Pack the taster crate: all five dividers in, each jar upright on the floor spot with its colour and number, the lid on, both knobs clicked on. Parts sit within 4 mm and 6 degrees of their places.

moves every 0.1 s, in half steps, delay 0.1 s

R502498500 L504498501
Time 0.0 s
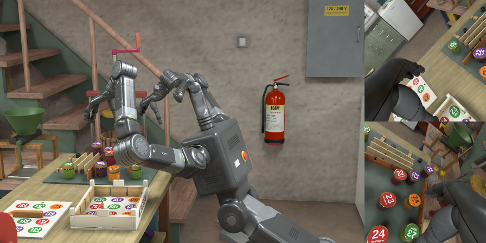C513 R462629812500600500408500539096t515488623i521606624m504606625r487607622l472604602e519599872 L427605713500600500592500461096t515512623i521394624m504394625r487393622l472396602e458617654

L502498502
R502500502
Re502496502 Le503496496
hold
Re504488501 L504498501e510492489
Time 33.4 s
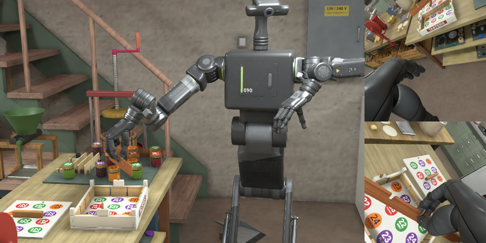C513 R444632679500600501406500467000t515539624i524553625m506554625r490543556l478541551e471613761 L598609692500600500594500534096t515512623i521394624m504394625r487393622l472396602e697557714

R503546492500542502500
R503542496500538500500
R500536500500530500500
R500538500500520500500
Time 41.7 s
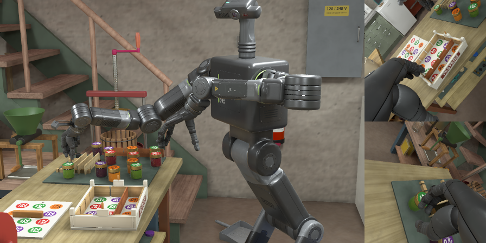C513 R385648747499600507443494582019t515530625i524564625m506563625r490540566l479539559e465616766 L498610641500600500588500452096t515512623i521394624m504394625r487393622l472396602e580557581

hold
hold
hold
hold
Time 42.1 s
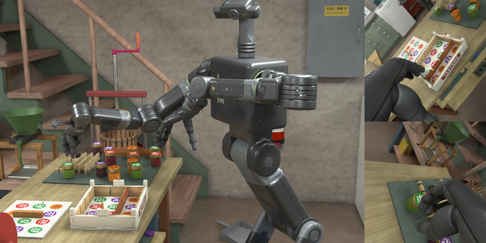C513 R385648749499600507444494582019t515530625i524564625m506563625r490540566l479539559e465616767 L497609642500600500587500451096t515512623i521394624m504394625r487393622l472396602e578557580

hold
hold
hold
hold
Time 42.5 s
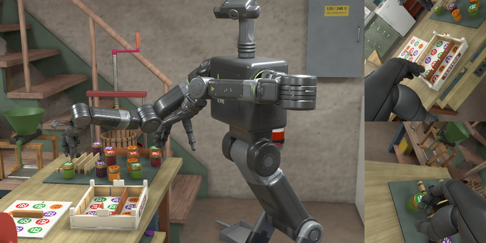C513 R385648748500600507444494582019t515530625i524564625m506563625r490540566l479539559e465615766 L496610641500600500587500451096t515512623i521394624m504394625r487393622l472396602e578557580

hold
R502478502500492500500
R505456505500484500500
R514432516498474500500
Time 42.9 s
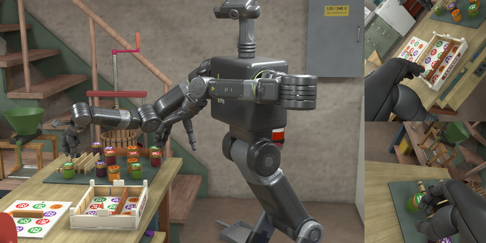C513 R385647748499600507442494581019t515530625i524564625m506563625r490540566l479539559e465615767 L497609642500600500587500451096t515512623i521394624m504394625r487393622l472396602e578557580

R526420530498466500500
R542422553498456500500
R559434574498448500500
R569454590498444500500e560494645
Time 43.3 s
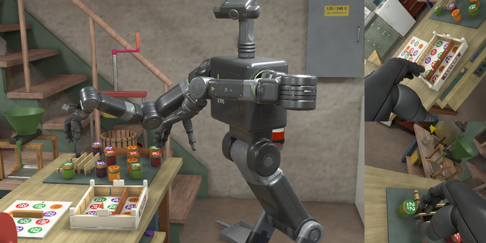C513 R389632754498600506425494566019t515530625i524564625m506563625r490540566l479539559e467615780 L497609641500600500587500451096t515512623i521394624m504394625r487393622l472396602e578557580

R573472592498444498500e576486646
R571488590498446498500
R568494584498446498500
R565496579498448498500
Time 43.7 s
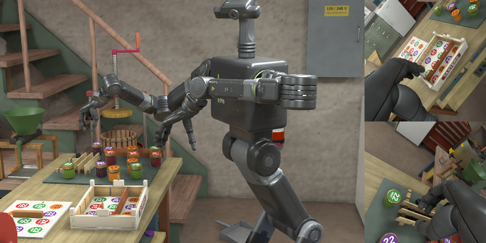C513 R403626772496600504405495532019t515530625i524564625m506563625r490540566l479539559e482613809 L497609642500600500587500451096t515512623i521394624m504394625r487393622l472396602e578557580

R563496575500448498500e602490575
R563498577500448498500e600512544
R564500581500446498500
R565498587500446498500
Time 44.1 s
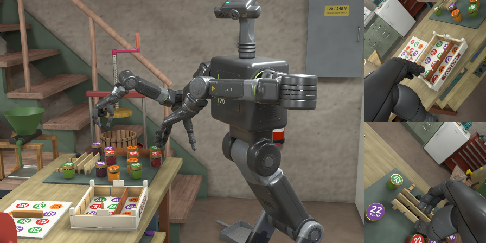C513 R416626788496600502400496494019t515530625i524564625m506563625r490540566l479539559e503611825 L497609642500600500587500451096t515512623i521394624m504394625r487393622l472396602e578557580

R565500587500444498500
R566500585500444498500
R566504583500444498500
R566510583500444498500
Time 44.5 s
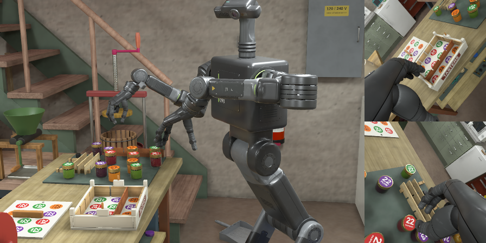C513 R430626806496600500410497457019t515530625i524564625m506563625r490540566l479539559e519615828 L497609642500600500587500451096t515512623i521394624m504394625r487393622l472396602e578557580

R568520584503442496500
R566534581503442496500
R563548579503442496500
R556568569503444496500
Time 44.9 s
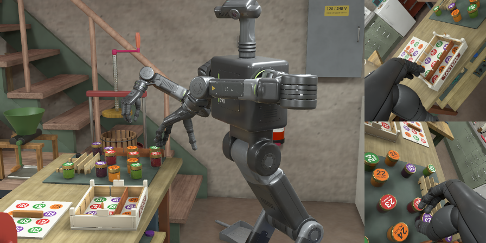C513 R444630823497600499434498425019t515530625i524564625m506563625r490540566l479539559e526614829 L497609642500600500587500451096t515512623i521394624m504394625r487393622l472396602e578557580

R547584560503446496500e509474518
R532590541502452498500e501476516
R520586525502460498500e491486509
R509570509502470498500
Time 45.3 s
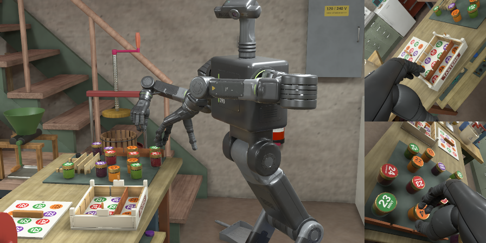C513 R454646836499600499466499406019t515530625i524564625m506563625r490540566l479539559e528610832 L497609642500600500587500451096t515512623i521394624m504394625r487393622l472396602e578557580

R504554503502476500500
R500534498502486500500
R500514498
hold
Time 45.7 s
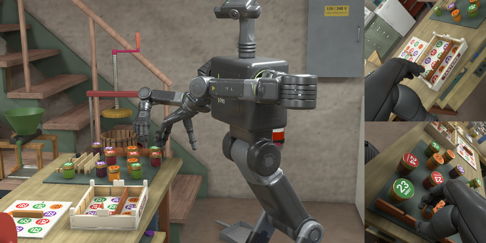C513 R456658838500600500483500401019t515530625i524564625m506563625r490540566l479539559e525610832 L497609642500600500587500451096t515512623i521394624m504394625r487393622l472396602e578557580

R498498498500500500500
hold
hold
R500496498
hold
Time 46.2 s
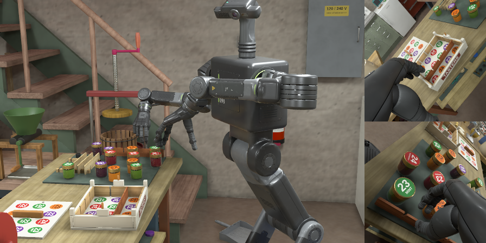C513 R456659838500600500484500401019t515530625i524564625m506563625r490540566l479539559e525610832 L497609642500600500587500451096t515512623i521394624m504394625r487393622l472396602e578557580

R501506496
R501522494
R501538496
R501548496
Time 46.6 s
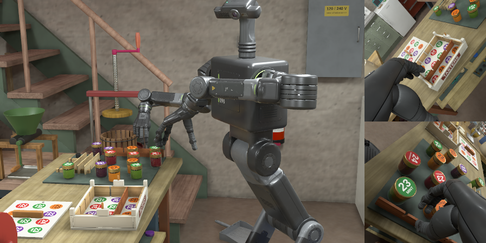C513 R456661838500600500484500401019t515530625i524564625m506563625r490540566l479539559e525611831 L497609642500600500587500451096t515512623i521394624m504394625r487393622l472396602e578557580

R500544498
R500532498
R500516498
hold
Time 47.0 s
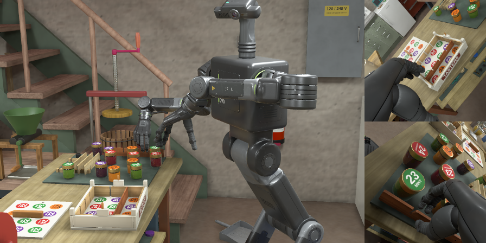C513 R456670838500600500484500401019t515530625i524564625m506563625r490540566l479539559e524613830 L497609642500600500587500451096t515512623i521394624m504394625r487393622l472396602e578557580

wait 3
R498498498
R497498495
hold
R497496495
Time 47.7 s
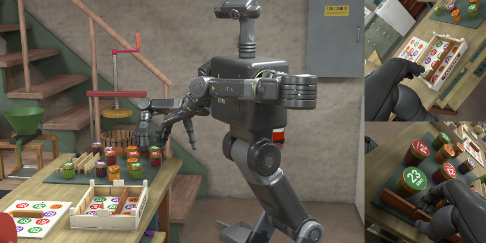C513 R456671837500600500483500401019t515530625i524564625m506563625r490540566l479539559e523614829 L497609642500600500587500451096t515512623i521394624m504394625r487393622l472396602e578557580

hold
hold
R500498498t500501500m500499500
Rt500506500i500496500m500495500
hold
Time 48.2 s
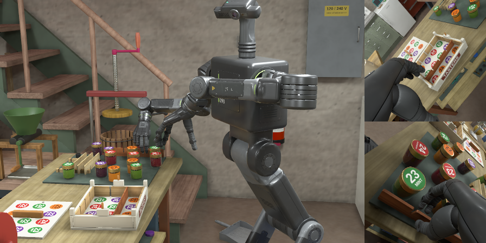C513 R455671837500600500484500401018t515530625i524564625m506563625r490540566l479539559e523614829 L497609642500600500587500451096t515512623i521394624m504394625r487393622l472396602e578557580

Rt500505500i500496500m500495500
Rt500505500i500495500m500495500
Rt500505500m500495500
Rt500505500i499495500m500495500
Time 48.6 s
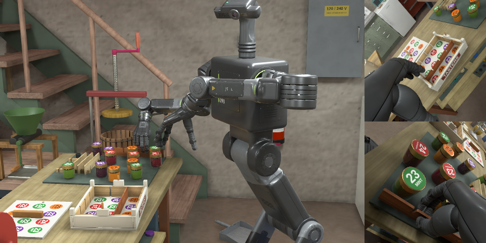C513 R455671837500600500484500401006t515537625i524558625m506557626r490540566l479539559e523614829 L497609642500600500587500451096t515512623i521394624m504394625r487393622l472396602e578557580

Rt500501500i499495500m500499500
Ri500495500
Rt500505499i500499500m500497499
Rt501513496i499497498m500494497r500500498l500500499
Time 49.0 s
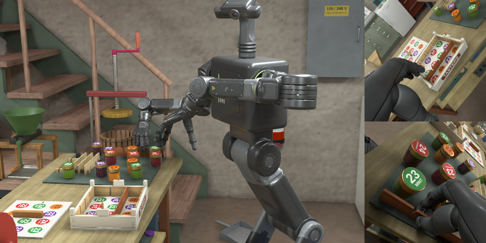C513 R455670837500600500484500401003t515537625i524554626m506555626r490540566l479539559e523614829 L497609642500600500587500451096t515512623i521394624m504394625r487393622l472396602e578557580

Rt501519493i498495497m500492496r500500497l500500497
Rt502521492i498492496m499491495
R498486498t502519493r500500497
R498466498m499490495r500500497l501501498
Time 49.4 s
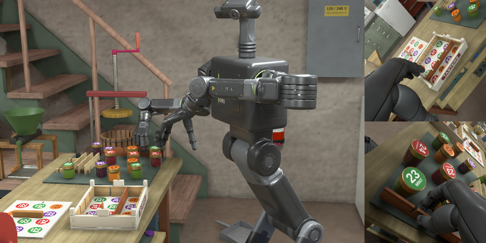C513 R455671837500600500484500401000t515540625i524555625m506554626r490540563l479539557e523614829 L497609642500600500587500451096t515512623i521394624m504394625r487393622l472396602e578557580

R498440498l501501498
R499416496r500500497l501501498
R493404481500504500500l500500498
R481400454500512500500t501518493r499500497l500500498
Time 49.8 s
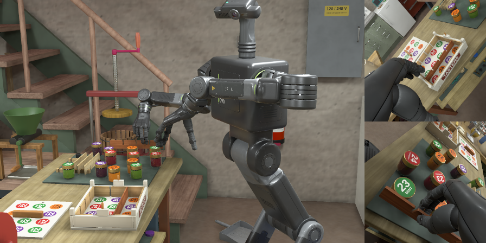C513 R455657837500600500483500401000t516540625i524555625m507554625r491540560l479540555e525611831 L497609642500600500587500451096t515512623i521394624m504394625r487393622l472396602e578557580

R468420422500520500500e502498502
R454448394500526500500r500501498l500501498
R450476377500528500500
R450488369498530500500
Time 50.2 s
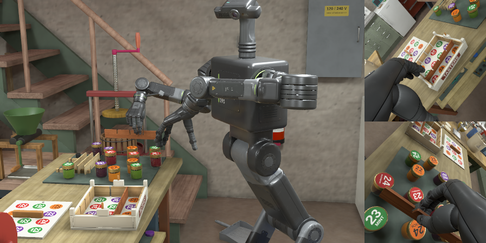C513 R448643820500600501469500405000t516540625i524555625m507554625r490541558l479541552e525611832 L497609642500600500587500451096t515512623i521394624m504394625r487393622l472396602e578557580

R452494367498532500500r499501499l500501499
R454498365498534500500
R459500364500534502500
R461500364500536502500r500501499
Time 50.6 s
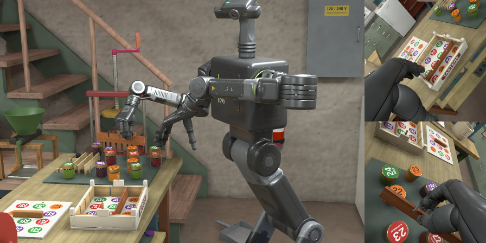C513 R439643793501600500449501414000t516540625i524555625m507554625r490542557l478542551e521615829 L497609642500600500587500451096t515512623i521394624m504394625r487393622l472396602e578557580

R463498363500536502500
R465498363498536502500
R469500362498538502500e432522457
R473502362500538502500e425536436
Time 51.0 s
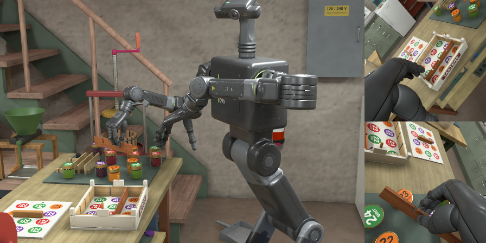C513 R432643766501600500429501430000t516540625i524555625m507554625r490542556l478542551e511616825 L497609642500600500587500451096t515512623i521394624m504394625r487393622l472396602e578557580

R475500360500538502500e421548413
R477500361500538502500e424552393
R482498359500536502500e431552374
R485498360500536502500
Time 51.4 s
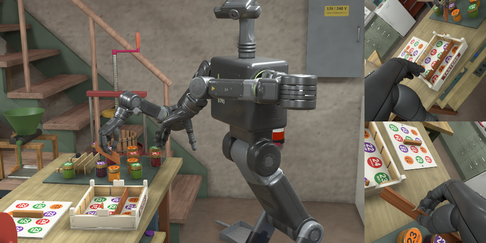C513 R427643738500600500413500451000t516540625i524555625m507554625r490542556l478542551e495625808 L497609642500600500587500451096t515512623i521394624m504394625r487393622l472396602e578557580

R491498361500536502500
R493498363500534500500
R497496362500534500500
R499496362500532502500
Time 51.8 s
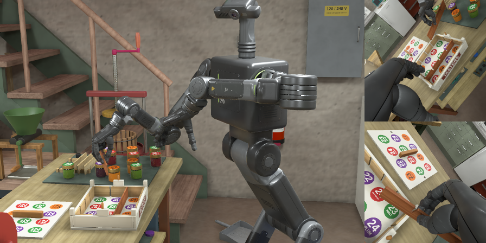C513 R425643709500600500403500474000t516540625i524555625m507554625r490542556l478542551e484632779 L497609642500600500587500451096t515512623i521394624m504394625r487393622l472396602e578557580

R503498363500532502500e479484363
R505500365500530502500e475468377
R508506370500528502500e486464380
R509514378500526500500e504466383
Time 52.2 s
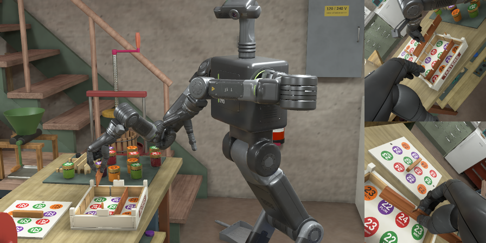C513 R425643680500600501400500497000t516540625i524555625m507554625r490542556l478542551e479629750 L497610641500600500587500451096t515512623i521394624m504394625r487393622l472396602e578557580

R510534412498518500500
R507558459
R503566496
R501556508
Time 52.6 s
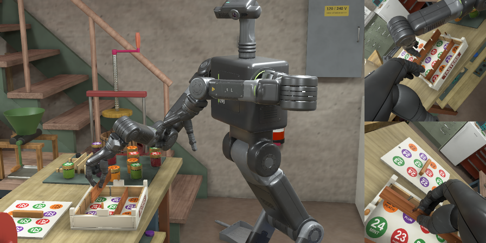C513 R427652664500600501400500507000t516540625i524555625m507554625r490542556l478542551e481625733 L497610641500600500587500451096t515512623i521394624m504394625r487393622l472396602e578557580

R499532506
R502514502500502500500
hold
hold
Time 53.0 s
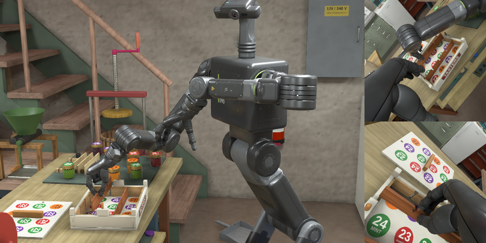C513 R427658665500600500400500508000t516540625i524555625m507554625r490542556l478542551e483628734 L497609641500600500587500451096t515512623i521394624m504394625r487393622l472396602e578557580

R499496504
hold
hold
R501498504
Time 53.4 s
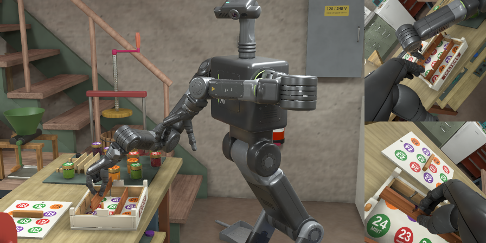C513 R426658665500600500400500508000t516540625i524555625m507554625r490542556l478542551e483628734 L497609641500600500587500451096t515512623i521394624m504394625r487393622l472396602e578557580

R501498506
R501498506t502518493m498490495r500501500
hold
hold
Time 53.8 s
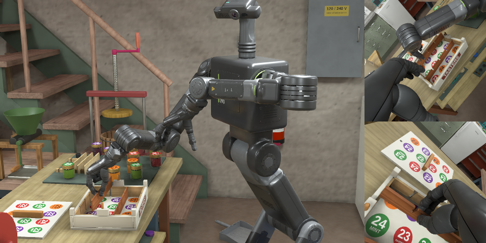C513 R426658666500600500400500508000t516540625i524555625m506554625r490543556l478542551e483628735 L497609641500600500587500451096t515512623i521394624m504394625r487393622l472396602e578557580

Rl501499501
Ri498492497
hold
Rl501499501
hold
Rl501499501
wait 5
R502498502
hold
hold
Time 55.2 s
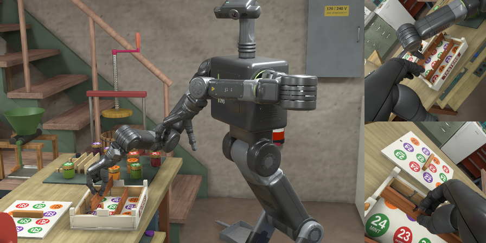C513 R426658666500600500400500508000t515540625i523555625m505554625r490543556l479540552e483628735 L497609641500600500587500451096t515512623i521394624m504394625r487393622l472396602e578557580

R504502501502494502500
R504504499504490503500
R504508501504492503500
R502510502502494502500
R502516502
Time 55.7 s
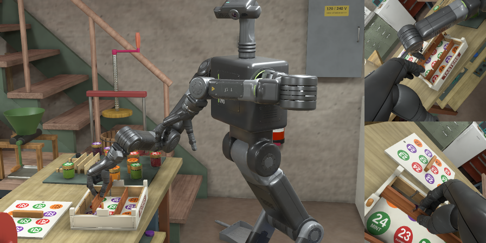C513 R427659665498600502400498503000t515540625i523555625m505554625r490543556l479540552e483628735 L497609641500600500587500451096t515512623i521394624m504394625r487393622l472396602e578557580

R500522502
R500530502
R502534502
R501532504
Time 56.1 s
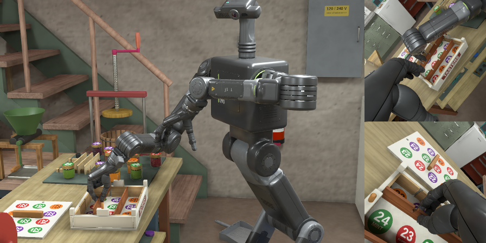C513 R427664665498600503400498501000t515540625i523555625m505554625r490543556l479540552e484630736 L497609641500600500587500451096t515512623i521394624m504394625r487393622l472396602e578557580

R502526502
R502518502
R502510502
hold
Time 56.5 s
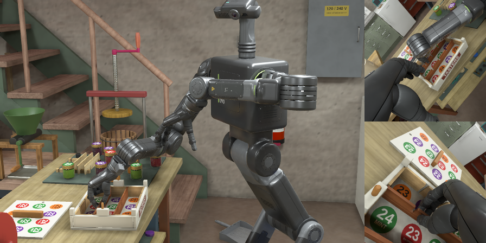C513 R427670665498600503400498502000t515540625i523555625m505554625r490543556l479540552e486631736 L497609641500600500587500451096t515512623i521394624m504394625r487393622l472396602e578557580

hold
Rt501509497i499496499m500495498l500499501
R502498502t500499500i500499500m500499500l500500501
R502496502i500501500m500501500l500501500
R502494502t500498500i500502500m500502500l500501500
R502480502t500498500
R502458502t500497500i500503500m500502500e486490502
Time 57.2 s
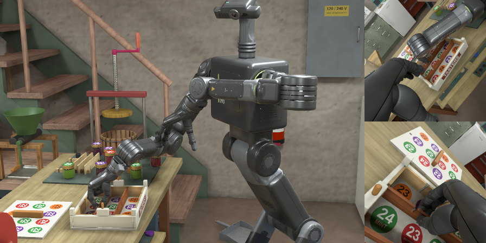C513 R427670665498600503400498502004t515538625i524557626m505556626r490543556l479541553e486631736 L497610641500600500587500451096t515512623i521394624m504394625r487393622l472396602e578557580

R499430508t500492499i500508499m500508499r500498503l500500502
R495412521t500493500i500507500m500507500r500499503
R484406552500502500500i500504500m501505500r500498506l501498503
R473412585t500498500l501498503
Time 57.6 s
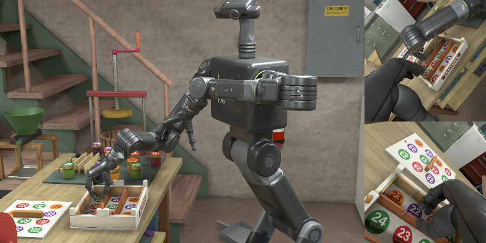C513 R427658667498600502400497502016t515532624i523564625m505562625r490542558l478540554e482629737 L497609641500600500587500451096t515512623i521394624m504394625r487393622l472396602e578557580

R462434612500504498500i500499500r500500504l501499503
R458456627r500500502e476498589
R457478633498504500500r500500502l500500502e485500599
R455488633498504500500r500500502e492500600
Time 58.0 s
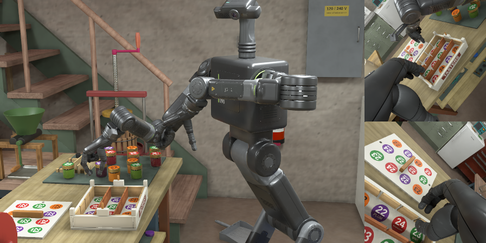C513 R420644687498600502400498504019t515530624i523564625m506564626r490541563l479539557e477628751 L497609641500600500587500451096t515512623i521394624m504394625r487393622l472396602e578557580

R455496633r500500502l500500502e499500597
R455498635500504500500r500499501e503494598
R457498635500504500500r500499501
R455496635500504500500
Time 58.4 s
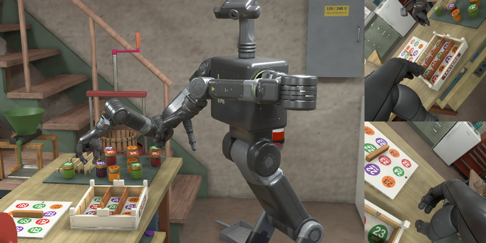C513 R410643714498600501400498506019t515530624i523564625m506564626r490541565l479539560e476628772 L497610641500600500587500451096t515512623i521394624m504394625r487393622l472396602e578557580

R457498635500504500500
R457498633500504500500
R457498633500504500500
R455498633498504500500
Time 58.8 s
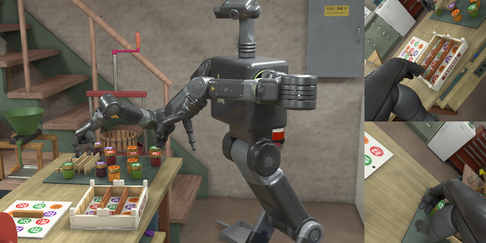C513 R401643742499600501400499509019t515530624i523564625m506564626r490540566l479539560e479624790 L497609642500600500587500451096t515512623i521394624m504394625r487393622l472396602e578557580

R455500633498504500500
R455498635500504500500
R457498633500504500500
R458502629500504500500
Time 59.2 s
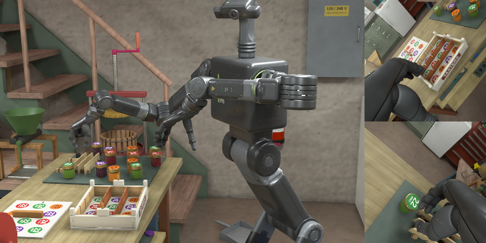C513 R391643769499600500401499511019t515530624i523564625m506564626r490540566l479539560e482619803 L497609642500600500587500451096t515512623i521394624m504394625r487393622l472396602e578557580

R460516625500504500500
R462530612500504500500
R472546587
R481556556
